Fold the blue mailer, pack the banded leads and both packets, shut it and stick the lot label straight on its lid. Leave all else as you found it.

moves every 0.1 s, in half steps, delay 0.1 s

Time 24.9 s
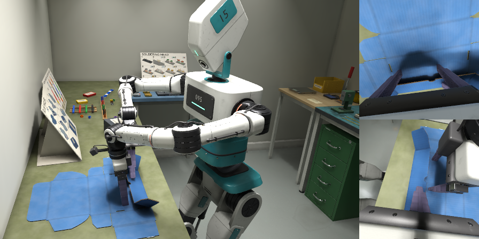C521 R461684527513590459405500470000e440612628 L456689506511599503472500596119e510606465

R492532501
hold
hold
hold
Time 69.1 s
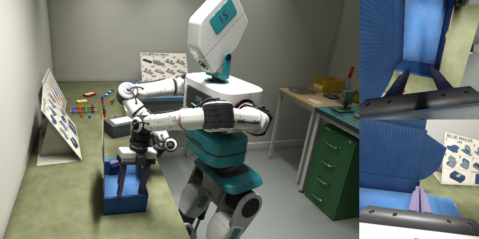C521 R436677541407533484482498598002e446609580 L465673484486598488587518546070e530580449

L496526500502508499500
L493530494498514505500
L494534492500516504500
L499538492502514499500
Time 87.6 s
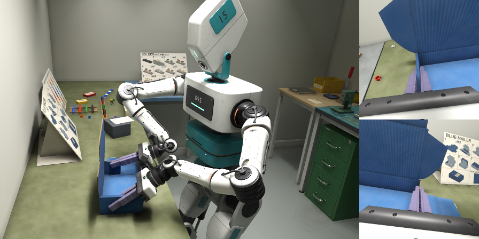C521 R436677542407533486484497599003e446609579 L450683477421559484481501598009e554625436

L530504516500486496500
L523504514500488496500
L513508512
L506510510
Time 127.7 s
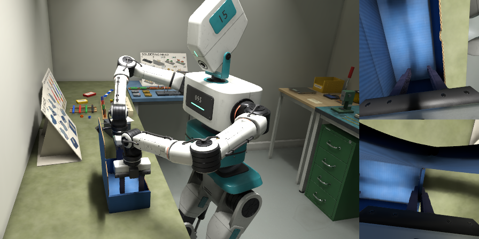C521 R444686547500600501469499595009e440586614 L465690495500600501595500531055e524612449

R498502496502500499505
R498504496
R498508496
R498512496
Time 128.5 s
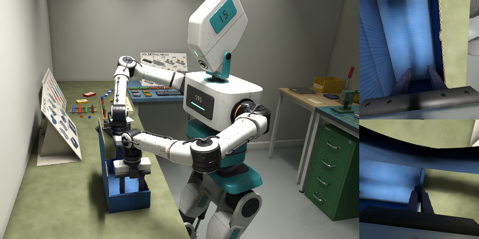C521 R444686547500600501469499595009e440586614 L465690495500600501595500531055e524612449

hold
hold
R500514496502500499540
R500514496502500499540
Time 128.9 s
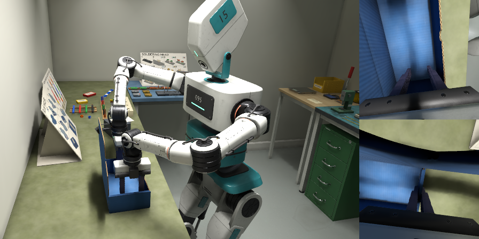C521 R444686547500600501469499595009e440587614 L465690495500600501595500531055e524612449

R497506499501500502540
hold
hold
hold
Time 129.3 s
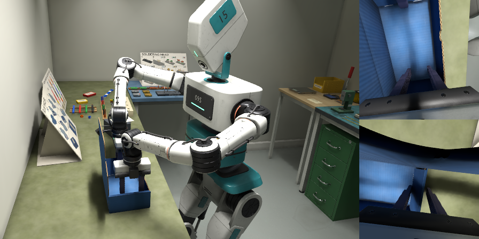C521 R444688547500600501469499595052e440587613 L465690495500600501595500531055e524612449

hold
hold
R499498498
R499490498504494500500
R499482498507486501500
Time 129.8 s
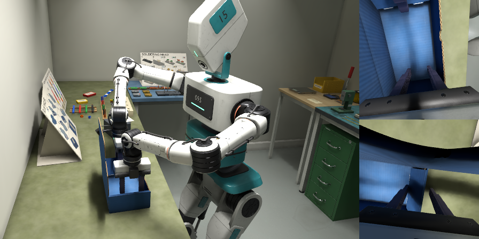C521 R444688547500600501468499595070e440587613 L465690495500600501595500531055e524612449

R500478500507482501500
R498476501507480501500e506480489
R498480501509478505500
R497486497511478506500
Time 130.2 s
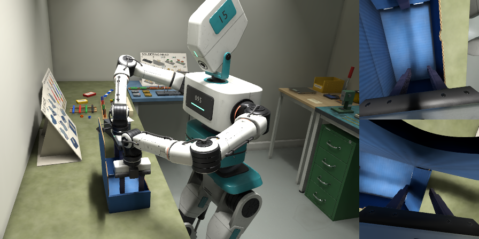C521 R444683546497600506456493589070e441584610 L465690495500600501595500531055e524612449

R497490497511478506500
R497490497511476506500
R498490496511476506500
R498490496512478508500
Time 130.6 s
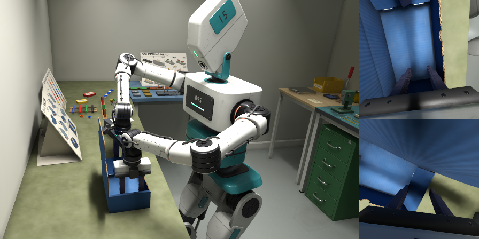C521 R444680546490599514441483579070e442581605 L465690495500600501595500531055e524612449

R498492494513478510500
R498496494511478511500
R498496496511480511500
R498496496511480511500
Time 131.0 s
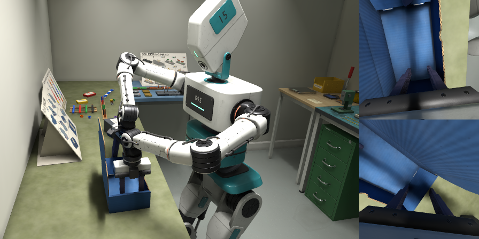C521 R444678545480596519431472567070e444579598 L465690495500600501595500531055e524612449

R498496496511478511500e512486471
R498496496511478511500
R498494496511478511500
R499494492512476513500
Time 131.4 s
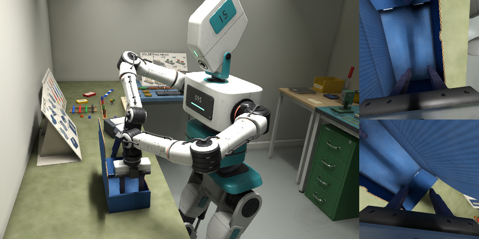C521 R444677545468592523424461552070e446577592 L465690495500600501595500531055e524612449

R498492490512474514500
R499494492512474513500
R496498491510472509500
R492502492509472505500
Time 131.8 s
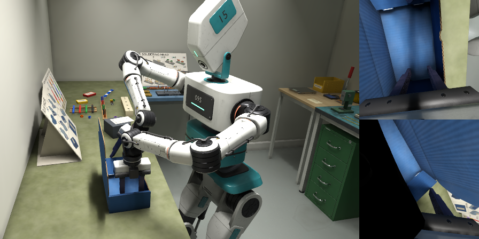C521 R444675543455586523420449533069e449575585 L465690495500600501595500532055e524612449

R488504496508474503500e507492495
R487504499508474503500
R491504504505472502500
R495504509503470501500
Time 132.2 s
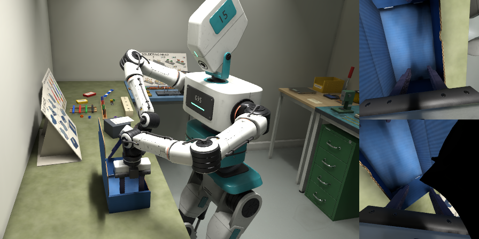C521 R442675542448584518417446513070e451573584 L465690495500600501595500532055e524612449

R496506512500472500500
R496506512500474500500
R495504513502478499500
R494504518504484500500
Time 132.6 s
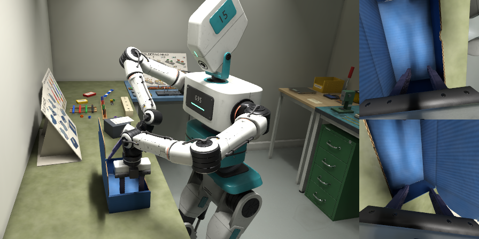C521 R442675544445584505416445495070e449572589 L465690495500600501595500532055e524612449

R493506520504490500500
R492508518506492500500
R492518518
R493524516e492520497
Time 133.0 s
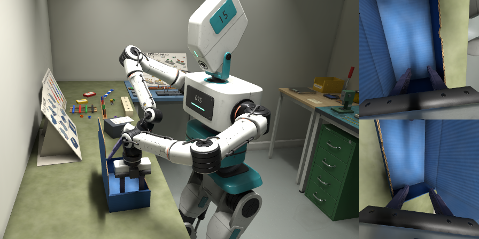C521 R442676545445584500417446488069e448571593 L465690495500600501595500531055e524612449

R493526516
hold
hold
hold
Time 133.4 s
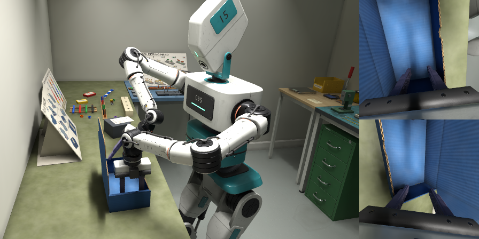C521 R442676545443582500418444487071e448572593 L465690495500600502595500531055e524612449

hold
R496526512504502483500
R498528512505500470500
R500530511506500463500
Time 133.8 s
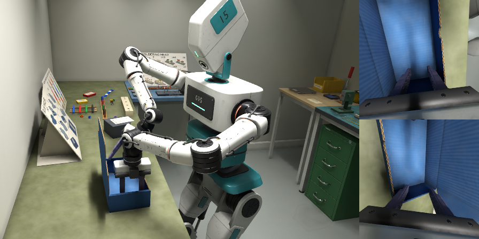C521 R442676545447585499416447486071e448572594 L465690495500600502595500531055e524612449

R502530510506500461500
R501532508505502459500
R501536508505504459500
R502538506506504461500
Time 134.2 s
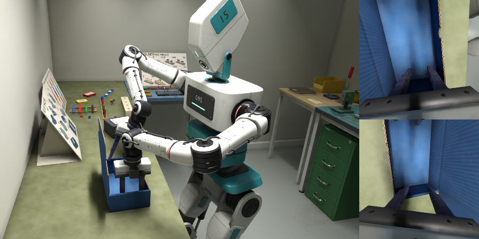C521 R443675545465594500407466484071e445572604 L465690495500600501595500531055e524612449

R502540506504502464500
R500544506504502472500
R500544506
R503532501503504481500
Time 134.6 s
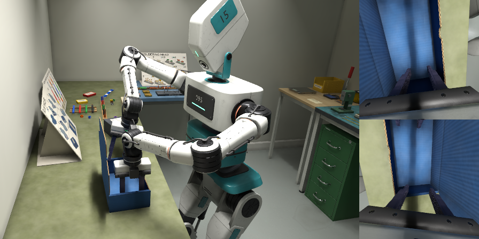C521 R443674545477597501404477485070e444574609 L465690495500600501595500531055e524612449

R504520498502504480500
R504518498
R504518498501502487500
hold
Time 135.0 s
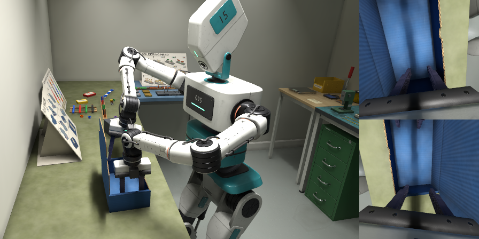C521 R444674545481598503403482486070e444575609 L465690495500600501595500531055e524612449

hold
R504500494499508487500e498502505 L506490493
R506482489498514484500 L503456492
R505466487 L497422497
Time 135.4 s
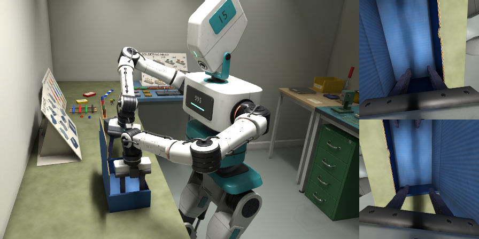C521 R444673544486599503401486489070e444575609 L466688494502600501595498532055e524611449

R509454490 L500414500
R512438493497504497500e512470514 L500430500
R518420501495510498500e517460530 L499448498
R527410528490518497500e521460561 L506436498500496500500
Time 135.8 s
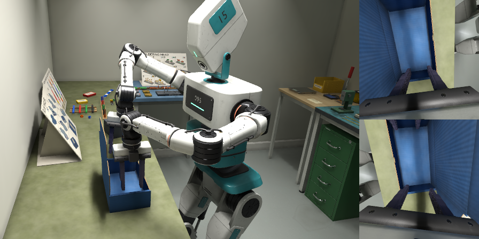C521 R446661542490599501401490494070e446571611 L466671494502600502595498532055e525604448

R534408551488524496500e526464589 L516418498501490502500
R537412565485528495500e531474602 L535408496503478503500e535454479
R539416568485530495500 L557408492506464504500e554452469
R538418571485532495500 L573416489507454506500
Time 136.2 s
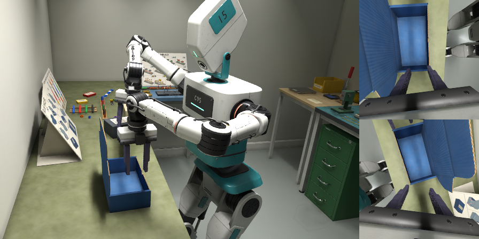C521 R454640553491599492401492514070e452563629 L471652493499600503590499544055e529595446

R539418573487532495500 L580424489509448505500
R539418573487532495500 L582428488509446507500
R537420569487530495500 L582430488509446507500
R533426564488528496500 L582428488509446505500
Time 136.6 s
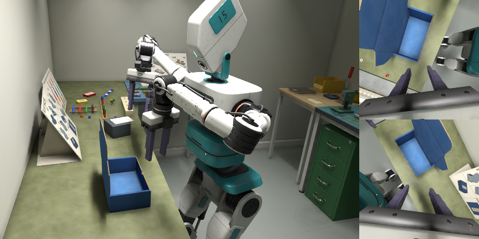C521 R462622569491598482407498538070e461565653 L489635490490599508566501575055e546588437

R527436556490524496500e525530550 L581428486509446505500
R519454542494518496500e510526529 L581428486509446505500
R512472525497512497500e501518513 L580430484509446505500
R505488511e497510503 L575434487509450505500
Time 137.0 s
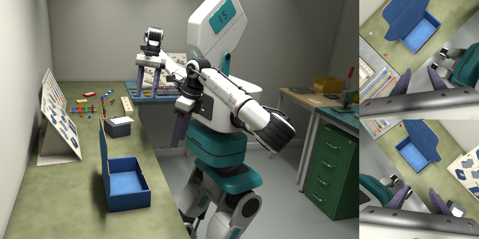C521 R468609580490597476415504552070e467571665 L506619487481598508530498595055e566583434

R502496504 L565442489508458503500
R500500500 L548458491505470502500
L530474494504482500500
L514488498502492499500
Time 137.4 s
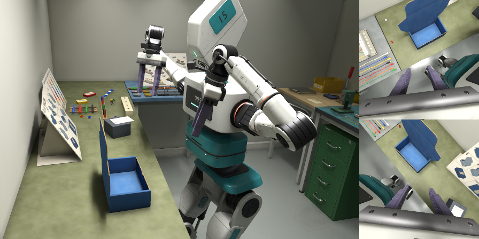C521 R468608581490597476415504553070e467572665 L519608485475597506503494600055e579581434

hold
L500500500
hold
hold
hold
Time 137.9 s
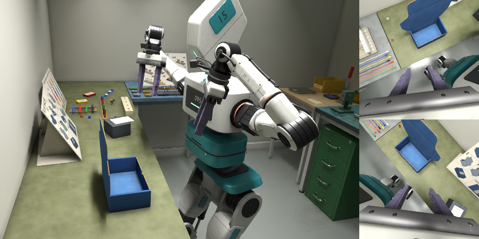C521 R468608581490597476415504553070e467572665 L520606485475597506501494600055e581581434

hold
R501500502 L502500499
hold
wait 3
B497500495
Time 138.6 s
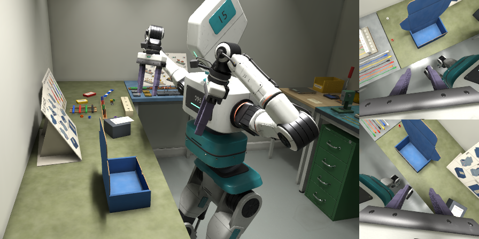C521 R468608581490597476415504553070e467572665 L520606484475597506501494600055e581581434

B491500485
L501500502 B485500474
B479501465
R501500502500502500500 L499500503 B473501456
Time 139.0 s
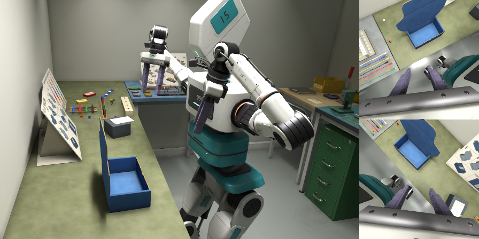C521 R473608588489597477418504558070e474572671 L520606489476597508507494600055e578581435

B468502447
R503500503 B464502440
B461502434
B458503429
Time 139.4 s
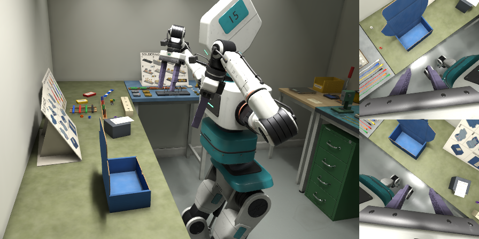C521 R492608608485597480430504571070e504572688 L520607502477597512523494597055e569581439

B456503425
B455503423
R500500500 L500500500 B455503422
B455504423
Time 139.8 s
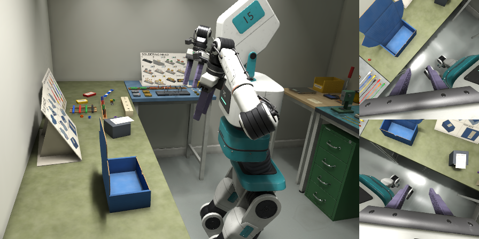C521 R521608629480597483448504586070e551573704 L525606520481597516545494589055e557581447

B456504426
B458503430
B461502434
B465502440
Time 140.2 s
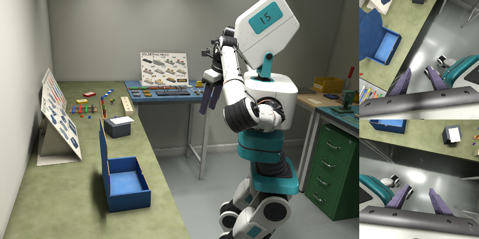C521 R554608643477597488469504595070e601573709 L533606535485597520564494576055e548581457

B470502448
L499500498 B475501456
B480500465
B485500475
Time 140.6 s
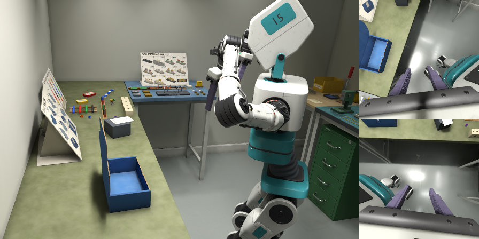C521 R578608647476597492484504599070e637573705 L540606545488597523575494566055e542581465

R497500499 B491500486
L498502496 B498500494
B505500495
B512500488
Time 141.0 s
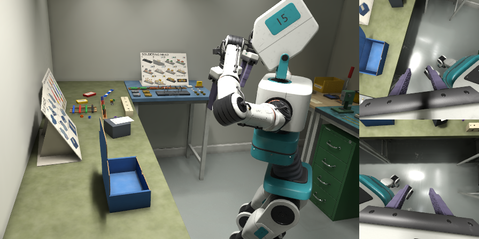C521 R583608648475597493488504599070e648572703 L542606547489597523578494563055e541581468

B518500478
L499500503 B524499470
L499500503 B530499463
B537498455
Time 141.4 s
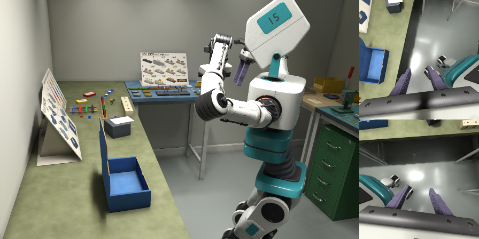C521 R581608655475597495495504600070e648572704 L532606557491597524582494557055e528581476

B543498448
R499502503 B547498443
L499500503 B551497437
B556496432
